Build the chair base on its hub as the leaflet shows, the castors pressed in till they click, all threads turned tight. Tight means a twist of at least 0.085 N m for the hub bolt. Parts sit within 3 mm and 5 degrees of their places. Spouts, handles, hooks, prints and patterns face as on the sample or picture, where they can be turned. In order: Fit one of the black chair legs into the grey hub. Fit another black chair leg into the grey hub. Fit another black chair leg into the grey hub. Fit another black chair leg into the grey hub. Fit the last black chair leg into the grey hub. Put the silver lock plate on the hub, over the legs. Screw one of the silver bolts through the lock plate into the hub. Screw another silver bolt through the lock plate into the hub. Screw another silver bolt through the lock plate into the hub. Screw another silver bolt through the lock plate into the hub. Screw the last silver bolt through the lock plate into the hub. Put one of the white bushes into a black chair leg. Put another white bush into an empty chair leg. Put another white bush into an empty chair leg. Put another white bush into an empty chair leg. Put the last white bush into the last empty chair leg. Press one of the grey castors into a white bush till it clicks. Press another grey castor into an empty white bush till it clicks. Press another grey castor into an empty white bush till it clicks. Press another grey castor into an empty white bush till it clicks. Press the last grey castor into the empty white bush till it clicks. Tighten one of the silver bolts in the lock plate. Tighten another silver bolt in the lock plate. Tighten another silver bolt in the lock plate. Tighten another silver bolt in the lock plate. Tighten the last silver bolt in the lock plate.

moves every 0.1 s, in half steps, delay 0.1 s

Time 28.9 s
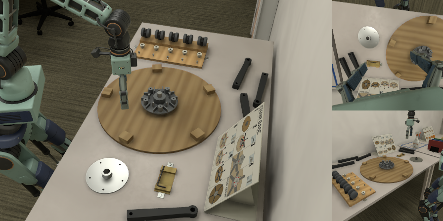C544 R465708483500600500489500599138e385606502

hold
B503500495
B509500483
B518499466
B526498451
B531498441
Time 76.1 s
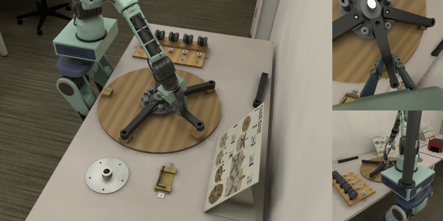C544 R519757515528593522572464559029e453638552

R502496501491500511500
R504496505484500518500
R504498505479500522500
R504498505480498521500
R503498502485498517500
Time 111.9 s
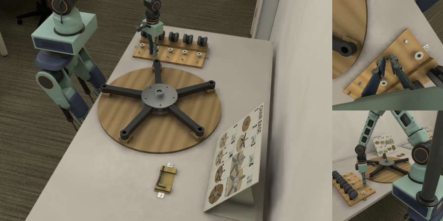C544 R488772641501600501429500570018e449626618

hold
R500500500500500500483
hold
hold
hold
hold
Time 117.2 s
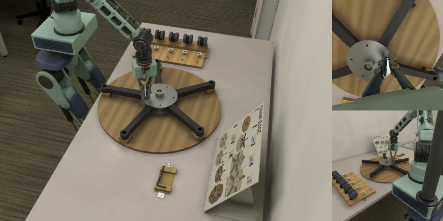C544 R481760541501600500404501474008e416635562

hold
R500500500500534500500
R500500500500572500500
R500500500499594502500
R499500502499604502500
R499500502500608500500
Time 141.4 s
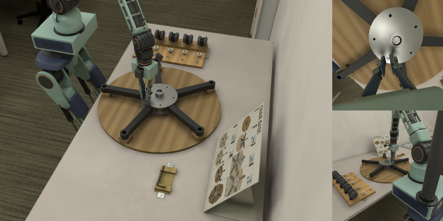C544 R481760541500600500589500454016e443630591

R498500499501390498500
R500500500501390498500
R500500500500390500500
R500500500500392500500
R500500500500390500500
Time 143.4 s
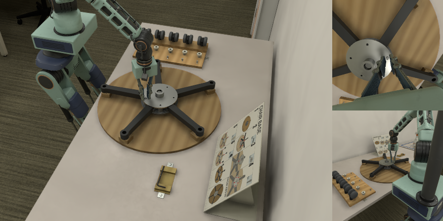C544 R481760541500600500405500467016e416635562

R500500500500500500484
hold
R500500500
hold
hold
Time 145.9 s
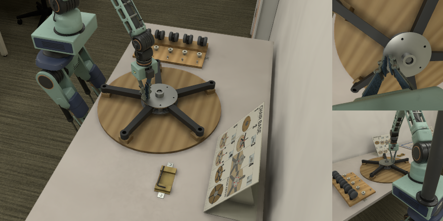C544 R481760540501600500587499549008e435629584

R500500504502610501500
R500500504502608501500
R501500506502610501500
R502500504502610501500
R502500504502610501500
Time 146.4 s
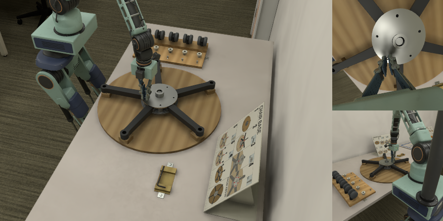C544 R481760540501600500586499450008e443630592

R502500504502610501500
R500500500500482500500
hold
hold
hold
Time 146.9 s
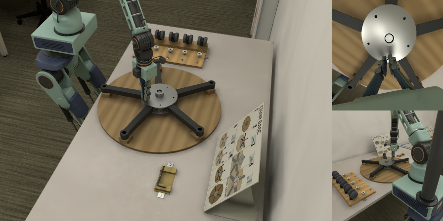C544 R481760540501600500565499424008e445631594

R500500500500498500500
hold
R500500500500504500500
R500500500500512500500
R500500500500516500500
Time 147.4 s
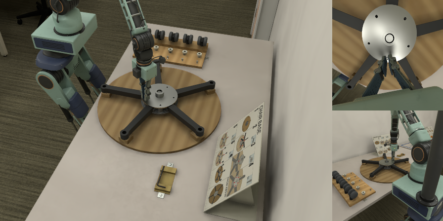C544 R481760540501600500564500423008e445631594

R500500500500516500500
R500500500500518500500
R500500500500516500500
R500500500500510500500
hold
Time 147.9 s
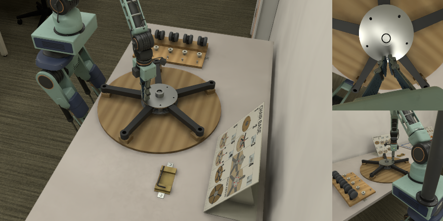C544 R481760540501600500553500415008e446631595

hold
R500500500500508500500
R500500500500512500500
R500500500500514500500
R500500500500514500500
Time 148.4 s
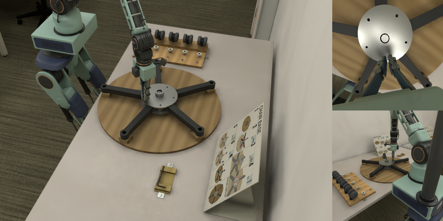C544 R481760540501600500548500412008e446631596

R500500500500514500500
R500500500500514500500
hold
hold
R500500500500502500512
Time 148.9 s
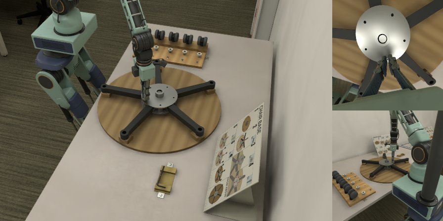C544 R481760540501600500540500408008e447632596

hold
hold
hold
R500498500500500500506
R499486502
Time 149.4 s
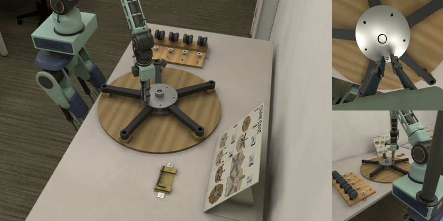C544 R481760540501600500540500408022e447632596

R498474511500494500500
R497470536500476500500
R494474562500458500500
R490482584500444500500
R487488596499434502500
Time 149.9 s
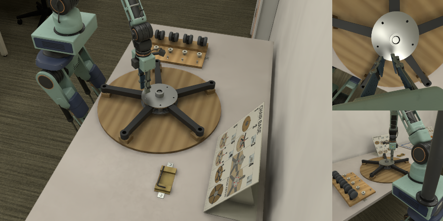C544 R480754550501600500559499419026e443625601

R487494600501432503500
R489498601502432501500
R489500601502432501500
R488500599502434501500
R488500599502434501500
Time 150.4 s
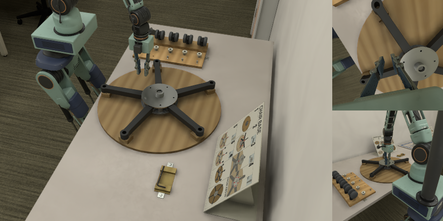C544 R477753578500600500596499472026e433616612

R487500600500432500500
R489500601500432500500
R490500600502434501500
R488500599502434501500
R488500599502432501500
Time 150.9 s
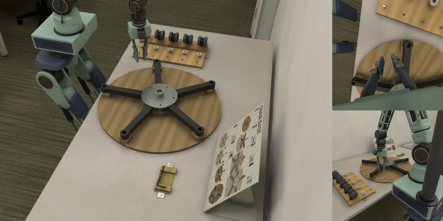C544 R473753605500600499594500535026e426611620

R487502600502432501500
R489504601502432501500
R487512600500434500500
R489524597500436500500
R490544588502440501500
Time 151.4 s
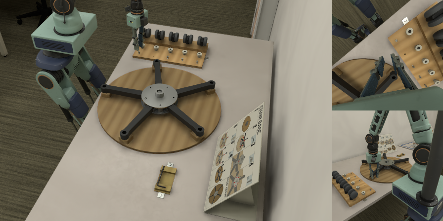C544 R470755633500600499554501584026e424609628

R493558571503452499500
R495554542503472499500
R496542518502488501500
R500522504
hold
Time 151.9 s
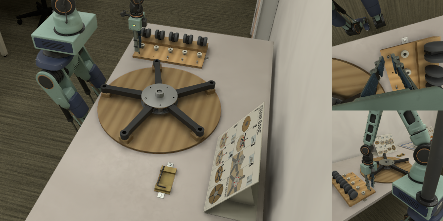C544 R468768646500600500525500597026e435616635

R501500498
hold
hold
hold
hold
R500512500500500500492
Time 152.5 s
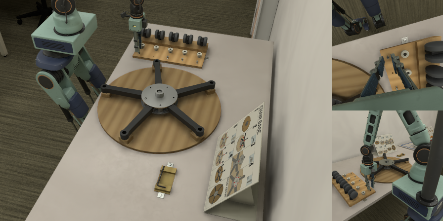C544 R468768646500600500525500597026e436617635

R503524499
R504524500
R504516500
R502508501
hold
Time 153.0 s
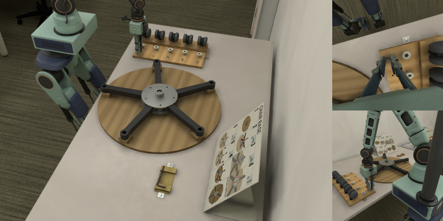C544 R469772646500600500525500597018e440620636

hold
R500500500501500498482
hold
hold
hold
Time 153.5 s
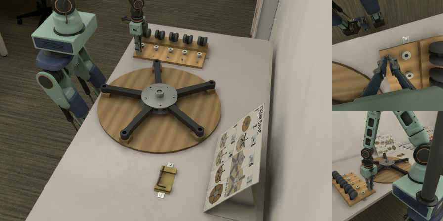C544 R469773646501600500525499597009e441620636

hold
hold
hold
hold
R500486500
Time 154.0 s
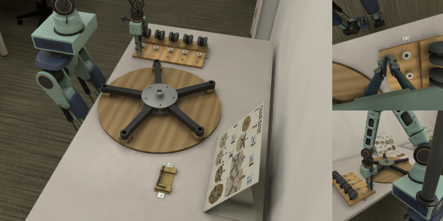C544 R469773646501600500525499597008e441620636

R500470500
R500452496499498502500
R502438485499490502500
R507428462500472500500
R510430438500454500500
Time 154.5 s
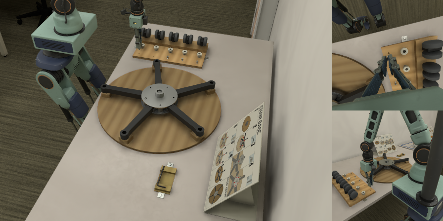C544 R469761644501600500519500598008e432614632

R515446422502444501500
R518466415499438502500
R519484413499436502500
R518492415499434502500
R516498413500434500500
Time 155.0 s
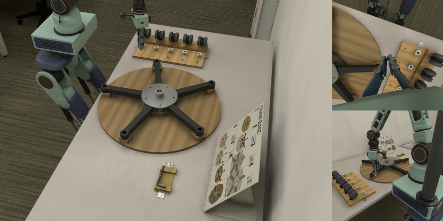C544 R474750622500600501465499594008e422609618

R516500413498434499500
R516500413498436499500
R517500412498434499500
R518500415500434500500
R518500415500436500500e498518440
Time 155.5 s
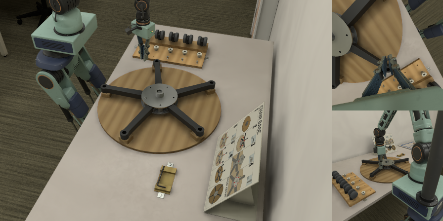C544 R479750598500600500417500556008e423612605

R516500413498436499500
R516502413498434499500
R516504413498436499500
R516506413498436499500
R516510418498438499500
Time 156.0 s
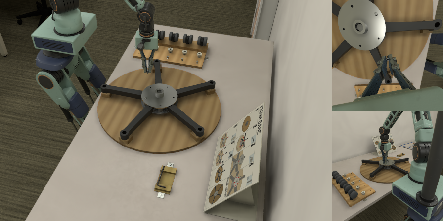C544 R483750574500600500400500498008e422618588

R514514429500446500500
R511520448500460500500
R507522466498474499500
R504514486498488499500
R502506497
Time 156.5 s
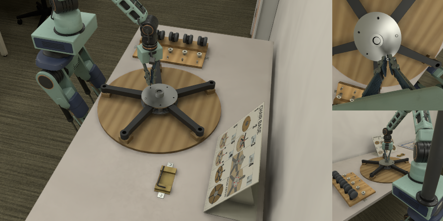C544 R486755559500600500408500460008e422626575

R500502500
hold
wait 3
R500502500
R502506501
R502510501501500498500
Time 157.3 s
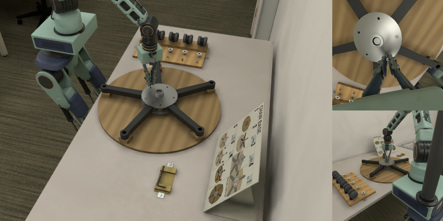C544 R486755559500600500408500460008e423627575

R500512500
R498512499
R500512500
R500512500
R500510500
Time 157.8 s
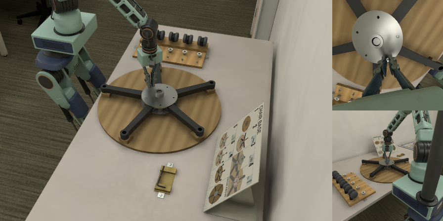C544 R487758559501600500408501460008e423628574

R500510500
R500510500
R502508501
R500500500
hold
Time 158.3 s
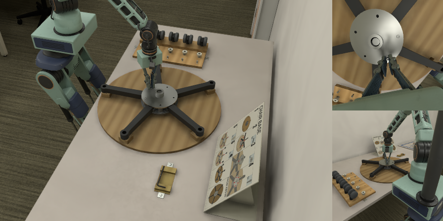C544 R486760559501600500408501460008e424629573

hold
hold
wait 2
R502500501500534500500
R502500501500570500500
R502500501500592500500
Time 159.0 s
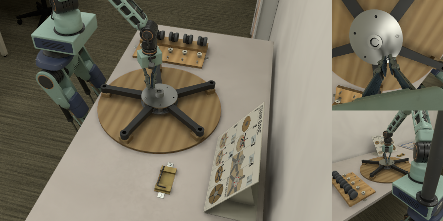C544 R486760559501600500405501470008e425629574

R502500501500604500500
R502500501500610500500
R502500501500612500500
R502500501500610500500
R502500501502610501500
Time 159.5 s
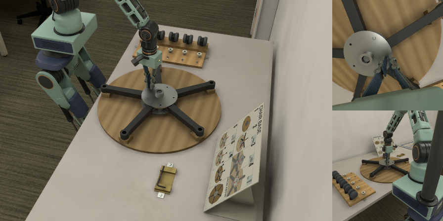C544 R486760559501600500421501562008e430626582

R502500501502610501500
R502500501500610500500
R502500501500610500500
R503500499500610500500
R503500499500608500500
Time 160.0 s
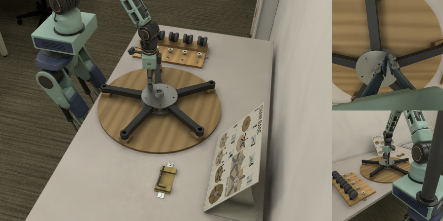C544 R486760559501600500514500599008e436625591

R503500499500612500500
R503500499500610500500
R503500499500610500500
R503500499500612500500
R503500499500610500500
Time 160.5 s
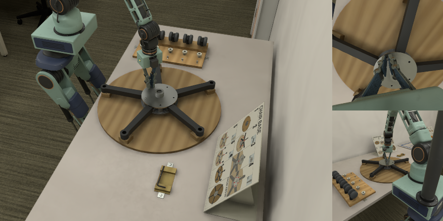C544 R486760559501600500592499538008e442626599

R503500499500610500500
R503500499500610500500
R503500499500612500500
R502500501500612500500
R502500501500610500500
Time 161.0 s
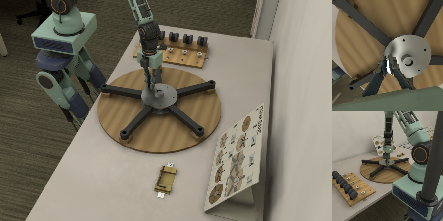C544 R486760559501600500579500439008e448628608

R502500501500608500500
R502500501500600500500
R502500501500582500510
R502500501500548500507
R502500501
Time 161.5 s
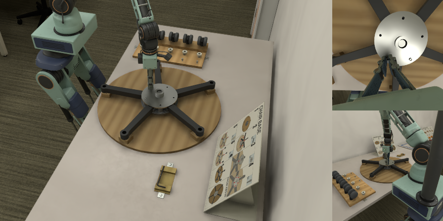C544 R486760559501600500497500400009e454632616

hold
R498500499502494501500
R498500499500464500500
R498500499500430500500
R499498502500406500500
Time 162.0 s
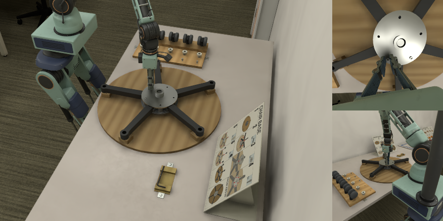C544 R487760559501600500500500400015e454632616

R500498500500396500500
R500498500500390500500
R500498500500390500500
R500498500500388500500
R500498500500390500500
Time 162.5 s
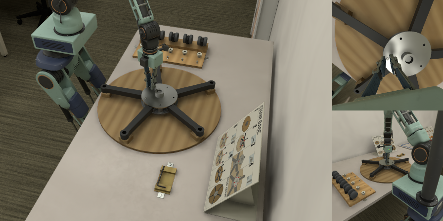C544 R487760559500600500583500444015e448628608

R500498500501390498500
R500500500501390498500
R500500500500392500500
R500500500500390500500
R500500500500390500500
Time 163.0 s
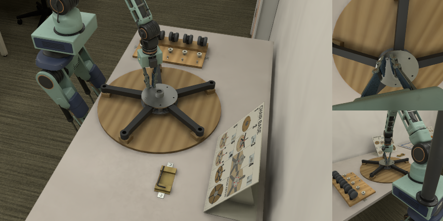C544 R487760559501600500590499544015e442625599

R498500499500390500500
R500500500500390500500
R500500500500390500500
R500500500500390500500
R500500500500390500500
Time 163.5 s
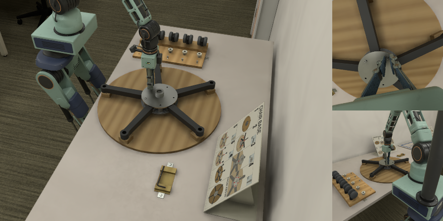C544 R487760559501600500507500600015e436625591

R498500499500392500500
R498500499500390500500
R500500500500388500500
R500500500500390500500
R500500500500392500500
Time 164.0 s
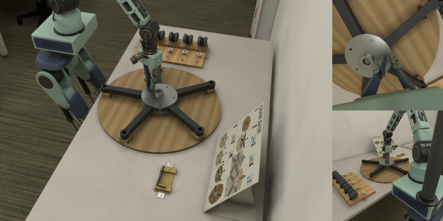C544 R487760559500600500417500556015e430626582

R500502500500392500500
R500502500500400500500
R500500500501416498500
R500500500501450498500
R500500500500484500500
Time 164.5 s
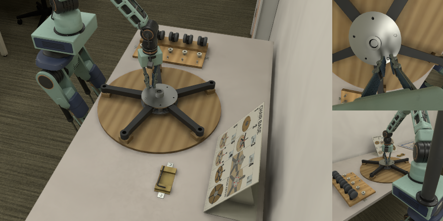C544 R487760559501600500406501465015e425629574

hold
R500500500500500500485
hold
hold
hold
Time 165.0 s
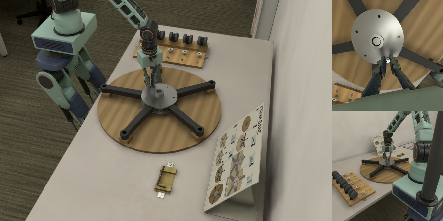C544 R487760559501600500409501458009e424629574

hold
hold
hold
hold
R502500501500536500500
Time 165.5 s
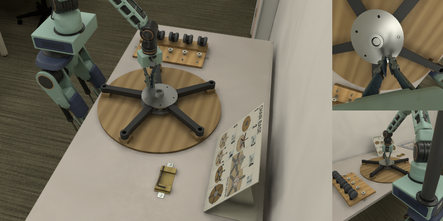C544 R487760559501600500409501458008e424629574

R501500503500572500500
R501500503500594500500
R501500503500606500500
R502500501500610500500
R502500501502612501500
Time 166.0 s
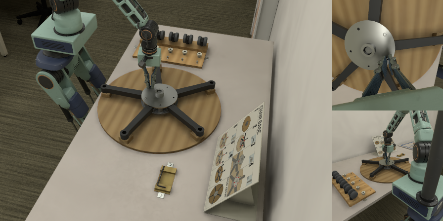C544 R486760559501600500402501522008e428627579

R503500502500610500500
R503500502500612500500
R503500502500610500500
R503500502500612500500
R504500500500612500500
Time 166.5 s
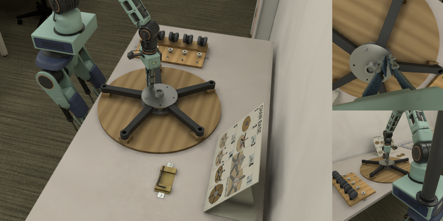C544 R486760559500600500470500595008e434625588

R504500500500610500500
R504500500500610500500
R504500500500612500500
R504500500500612500500
R503500499498610499500
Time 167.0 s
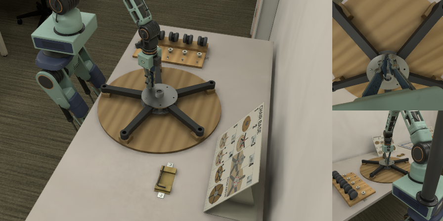C544 R486760559500600500568500574008e440625596

R503500499498612499500
R503500499500612500500
R503500499500610500500
R503500499500610500500
R503500499500610500500
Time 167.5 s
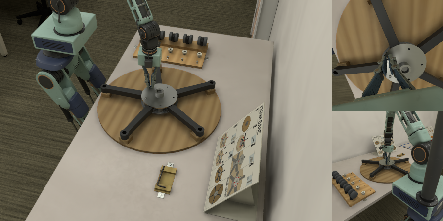C544 R486760559501600500597500478008e445627605

R503500499500610500500
R503500499500610500500
R500500500500608500500
R502500501500598500500
R502500501500584500510
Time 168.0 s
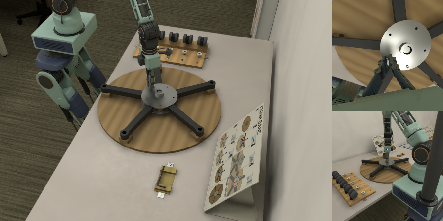C544 R486760559501600500530500405008e451630613

R502500501500548500508
hold
hold
R498500499500494500500
R498500499500464500500
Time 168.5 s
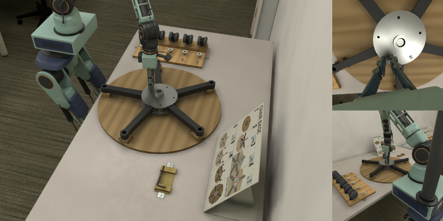C544 R487760559501600500491500400016e454632617

R498500499499430502500
R500500500500408500500
R500500500500396500500
R498500499500390500500
R500498500500388500500
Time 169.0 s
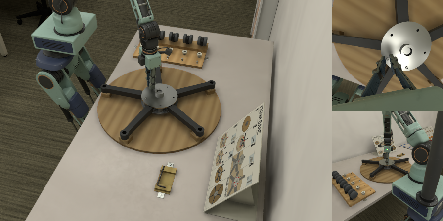C544 R487760559501600500554500416016e450629611

R500500500500390500500
R500500500500390500500
R500500500500390500500
R500500500500390500500
R500500500500390500500
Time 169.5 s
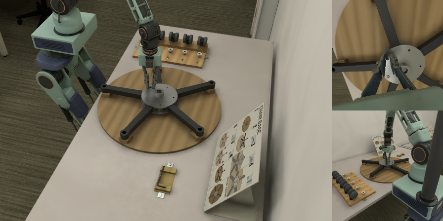C544 R487760559500600500600500505016e444626602

R500500500500390500500
R500500500500390500500
R500500500500390500500
R498500499500388500500
R498500499500390500500
